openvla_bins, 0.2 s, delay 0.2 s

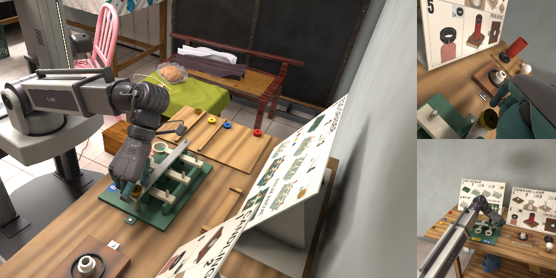R -173 131 763, -9 79 61, -32 56 -77, 27, tips 15 16 108, 16 80 108, 7 34 81, -8 29 72, -17 31 64. Base. Camera 658, 9 -79 -61

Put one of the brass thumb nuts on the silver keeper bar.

128 128 128 128 128 128 133 126 122 130 128 128 128 128 128 128 128 129 130 128 128 128 128 128 128
